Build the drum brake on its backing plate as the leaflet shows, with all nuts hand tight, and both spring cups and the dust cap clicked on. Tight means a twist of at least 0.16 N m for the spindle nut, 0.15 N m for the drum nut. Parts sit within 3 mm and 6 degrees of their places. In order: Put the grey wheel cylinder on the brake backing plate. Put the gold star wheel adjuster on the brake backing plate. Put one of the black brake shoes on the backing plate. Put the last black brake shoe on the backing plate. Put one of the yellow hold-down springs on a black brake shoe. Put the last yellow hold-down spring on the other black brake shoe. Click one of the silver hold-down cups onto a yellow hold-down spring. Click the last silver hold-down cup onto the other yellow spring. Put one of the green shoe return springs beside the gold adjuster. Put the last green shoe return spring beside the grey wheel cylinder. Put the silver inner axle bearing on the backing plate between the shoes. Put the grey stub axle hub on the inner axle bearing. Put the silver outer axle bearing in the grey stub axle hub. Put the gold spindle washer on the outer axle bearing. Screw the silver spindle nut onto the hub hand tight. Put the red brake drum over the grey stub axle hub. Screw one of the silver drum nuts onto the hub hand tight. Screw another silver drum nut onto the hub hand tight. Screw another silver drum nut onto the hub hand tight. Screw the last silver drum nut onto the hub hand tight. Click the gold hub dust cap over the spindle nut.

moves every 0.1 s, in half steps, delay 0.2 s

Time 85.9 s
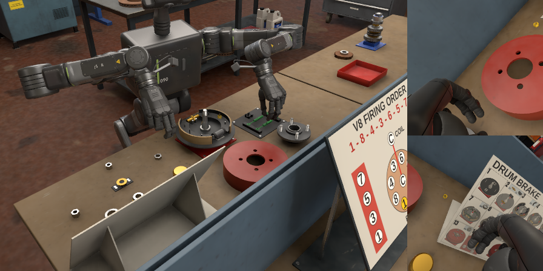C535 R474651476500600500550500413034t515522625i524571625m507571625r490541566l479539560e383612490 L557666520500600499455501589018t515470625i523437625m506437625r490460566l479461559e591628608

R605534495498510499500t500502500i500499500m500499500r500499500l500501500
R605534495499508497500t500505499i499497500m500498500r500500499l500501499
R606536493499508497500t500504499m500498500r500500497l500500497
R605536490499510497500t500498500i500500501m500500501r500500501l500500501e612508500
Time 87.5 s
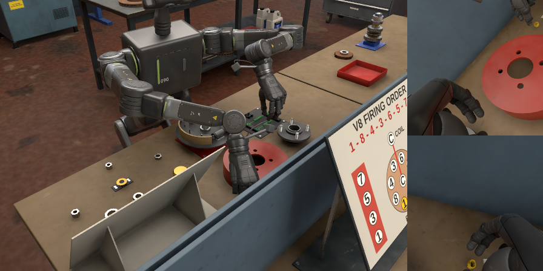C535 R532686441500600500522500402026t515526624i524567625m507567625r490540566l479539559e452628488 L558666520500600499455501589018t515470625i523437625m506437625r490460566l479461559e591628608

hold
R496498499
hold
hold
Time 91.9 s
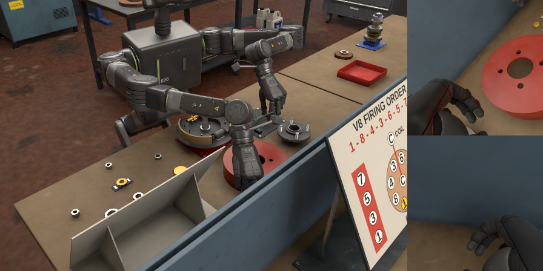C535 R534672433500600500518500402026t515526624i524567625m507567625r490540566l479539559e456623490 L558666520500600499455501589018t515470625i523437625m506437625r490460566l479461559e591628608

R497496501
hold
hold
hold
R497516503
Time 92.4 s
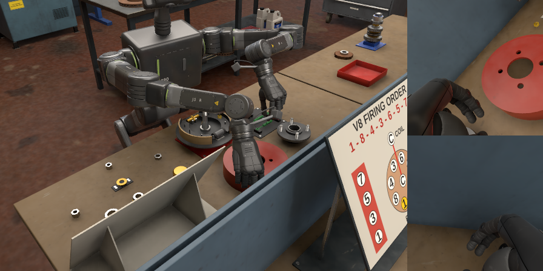C535 R534668433500600500518500402026t515526624i524567625m507567625r490540566l479539559e456621491 L558666520500600499455501589018t515470625i523437625m506437625r490460566l479461559e591628608

R496536500
R496562500
R496574500
R497582503
R497576501
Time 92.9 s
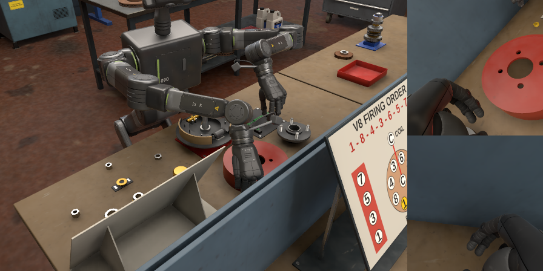C535 R533675433500600500518500402026t515526624i524567625m507567625r490540566l479539559e456624490 L558666520500600499455501589018t515470625i523437625m506437625r490460566l479461559e591628608

R497564501e506530502
R497544501499502497500
R497520501
R497506501
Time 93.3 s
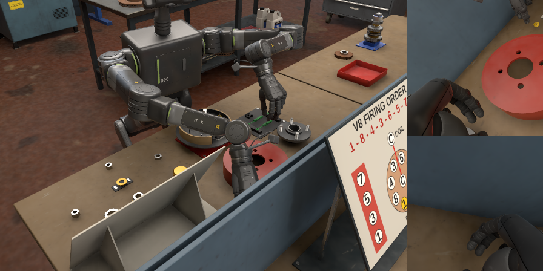C535 R533691433499600500518500402026t515526624i524567625m507567625r490540566l479539559e456632489 L558666520500600499455501589018t515470625i523437625m506437625r490460566l479461559e591628608

hold
hold
R497480501
R497460501
R497434501
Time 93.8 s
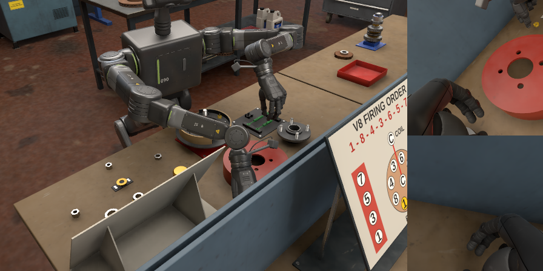C535 R533694433500600499517499402026t515526624i524567625m507567625r490540566l479539559e456633489 L558666520500600499455501589018t515470625i523437625m506437625r490460566l479461559e591628608

R497420501
R497414501
R497418501
R497434501
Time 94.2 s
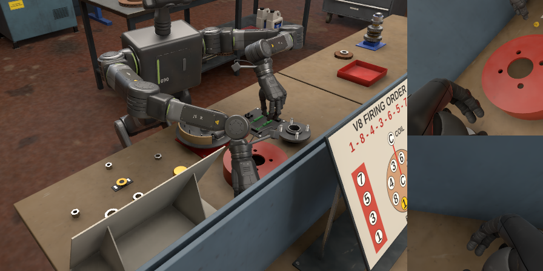C535 R533683433501600499517499402026t515526624i524567625m507567625r490540566l479539559e455628489 L558666520500600499455501589018t515470625i523437625m506437625r490460566l479461559e591628608

R497452501e505474509
R497474501
hold
hold
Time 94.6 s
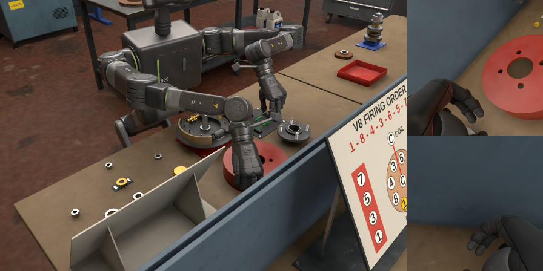C535 R533670433501600500517499402026t515526624i524567625m507567625r490540566l479539559e455622490 L558666520500600499455501589018t515470625i523437625m506437625r490460566l479461559e591628608

hold
R497516501
R497536501
R496560500502498501500
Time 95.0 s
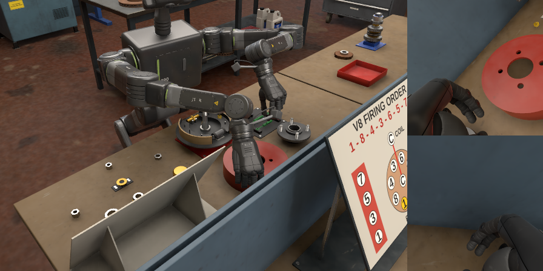C535 R533669433500600500517499402026t515526624i524567625m507567625r490540566l479539559e456621491 L558666520500600499455501589018t515470625i523437625m506437625r490460566l479461559e591628608

R496574500
R497582501
R497578501
R497562501
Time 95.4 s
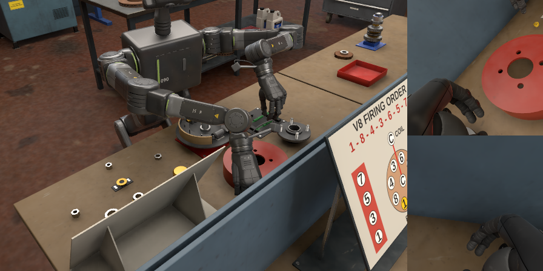C535 R533682433500600501518501402026t515526624i524567625m507567625r490540566l479539559e456627490 L558666520500600499455501589018t515470625i523437625m506437625r490460566l479461559e591628608

R497542503
R497520503
hold
hold
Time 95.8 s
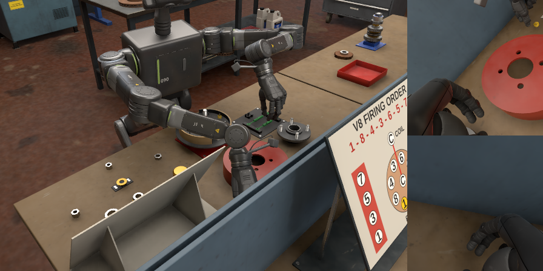C535 R533693433500600500518500402026t515526624i524567625m507567625r490540566l479539559e456634489 L558666520500600499455501589018t515470625i523437625m506437625r490460566l479461559e591628608

R498498499
hold
hold
R497480503e502484501
R497458503
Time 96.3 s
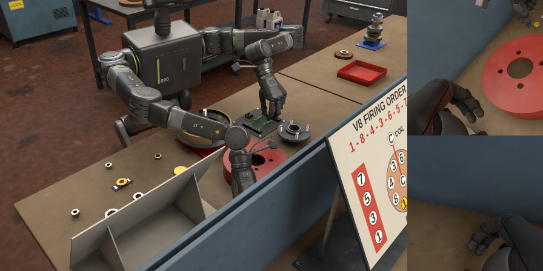C535 R533694433500600500518500402026t515526624i524567625m507567625r490540566l479539559e456635489 L558666520500600499455501589018t515470625i523437625m506437625r490460566l479461559e591628608

R497432501
R497422501
R497416501
R497418501
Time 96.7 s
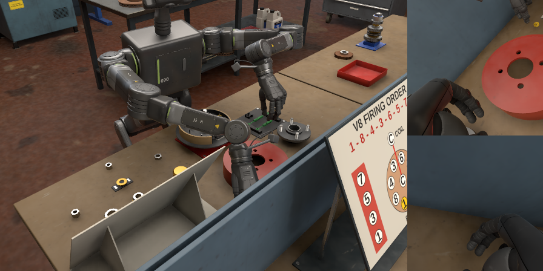C535 R533687433500600500518500402026t515526624i524567625m507567625r490540566l479539559e456630489 L558666520500600499455501589018t515470625i523437625m506437625r490460566l479461559e591628608

R497432501
R497452501
R497474501
hold
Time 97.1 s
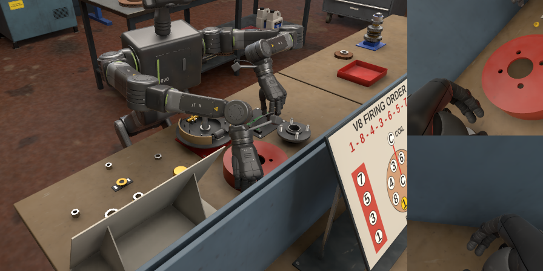C535 R533672433500600500518500402026t515526624i524567625m507567625r490540566l479539559e456623490 L558666520500600499455501589018t515470625i523437625m506437625r490460566l479461559e591628608

hold
hold
R497516503
R497536503e501512498
R496560500
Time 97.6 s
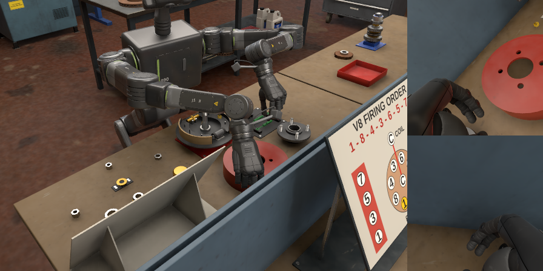C535 R533669433500600500518500402026t515526624i524567625m507567625r490540566l479539559e456622490 L558666520500600499455501589018t515470625i523437625m506437625r490460566l479461559e591628608

R496574499
R497582501
R497578501
R497560501
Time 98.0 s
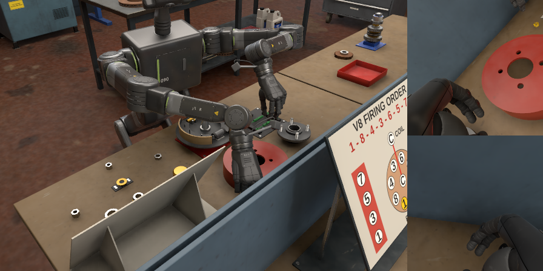C535 R533679433500600500518500402026t515526624i524567625m507567625r490540566l479539559e456626490 L558666520500600499455501589018t515470625i523437625m506437625r490460566l479461559e591628608

R497544501498500499500
R497520503
R497508503
hold
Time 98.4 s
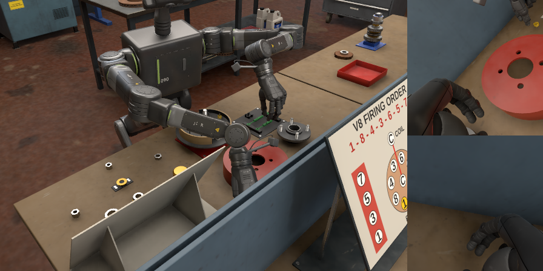C535 R533692433500600500518500402026t515526624i524567625m507567625r490540566l479539559e456633489 L558666520500600499455501589018t515470625i523437625m506437625r490460566l479461559e591628608

hold
hold
R499480502
R497458501
R497434501500500500500e504464501
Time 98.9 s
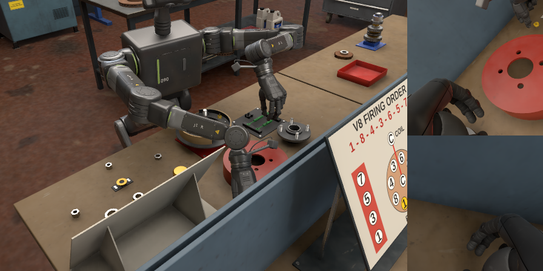C535 R533694433500600500518500402026t515526624i524567625m507567625r490540566l479539559e456634489 L558666520500600499455501589018t515470625i523437625m506437625r490460566l479461559e591628608

R496422500e500458504
R499414502e506456507
R497418501
R497432501
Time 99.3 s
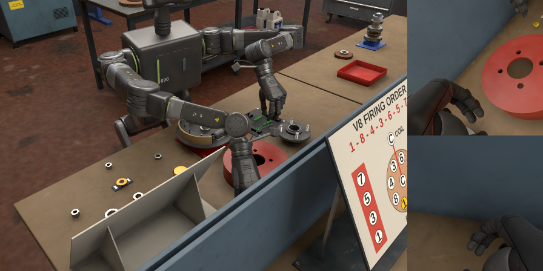C535 R533681433500600500518500402026t515526624i524567625m507567625r490540566l479539559e455628489 L558666520500600499455501589018t515470625i523437625m506437625r490460566l479461559e591628608

R497450501
R497474501
hold
hold
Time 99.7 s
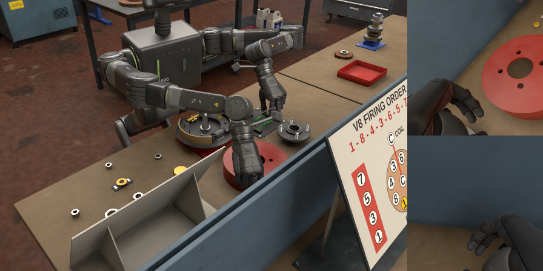C535 R534669433500600500518500402026t515526624i524567625m507567625r490540566l479539559e456622490 L558666520500600499455501589018t515470625i523437625m506437625r490460566l479461559e591628608

hold
R497516503
R498536506
R497560507
R497572507
